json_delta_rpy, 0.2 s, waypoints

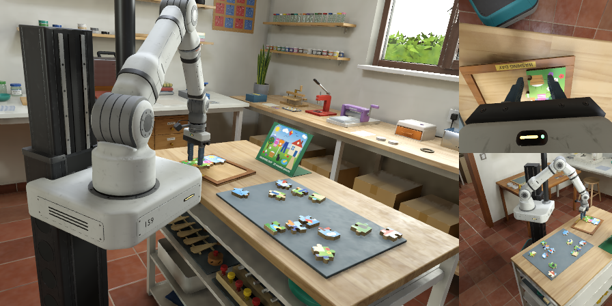R -75 521 44, 0 0 -100, -96 30 0, 50. Base. Camera 617 -569 507, -42 85 -31, 88 47 8

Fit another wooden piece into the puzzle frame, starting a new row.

{"arm": {"position": {"x": 33.5, "y": -4.9, "z": 19.3}, "rotation": {"roll": 0.0, "pitch": 0.0, "yaw": -9.3}}, "base": {"forward": 0.1, "left": 0.0, "turn_left": 0.0}}
